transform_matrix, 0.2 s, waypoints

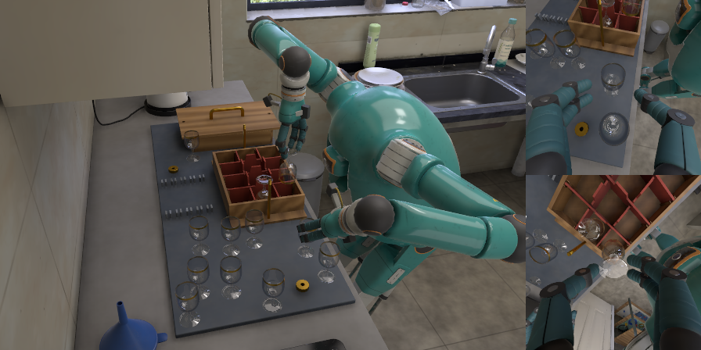R 331 98 198, 0 1 -100, -70 -71 -1, 38, tips 0 -28 145, 12 27 146, -12 27 146. L 326 338 130, 12 -70 -71, -98 -18 1, 59, tips 0 39 145, 12 -38 147, -12 -38 147. Base. Camera 658 1084 828, -21 -80 -57, -97 24 2
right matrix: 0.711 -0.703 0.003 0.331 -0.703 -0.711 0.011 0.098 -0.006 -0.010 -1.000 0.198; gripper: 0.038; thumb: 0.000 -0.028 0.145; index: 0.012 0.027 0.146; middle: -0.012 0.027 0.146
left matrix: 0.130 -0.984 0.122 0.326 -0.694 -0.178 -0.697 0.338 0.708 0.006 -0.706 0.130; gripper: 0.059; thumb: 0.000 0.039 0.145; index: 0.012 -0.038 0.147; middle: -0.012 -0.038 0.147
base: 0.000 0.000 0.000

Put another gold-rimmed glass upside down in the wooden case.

right matrix: 0.711 -0.703 0.003 0.335 -0.703 -0.711 0.012 0.098 -0.006 -0.010 -1.000 0.171; gripper: 0.024; thumb: 0.000 -0.025 0.145; index: 0.012 0.026 0.147; middle: -0.012 0.024 0.146
left matrix: 0.131 -0.984 0.121 0.332 -0.694 -0.179 -0.698 0.310 0.708 0.007 -0.706 0.104; gripper: 0.060; thumb: 0.000 0.037 0.145; index: 0.012 -0.037 0.147; middle: -0.012 -0.037 0.147
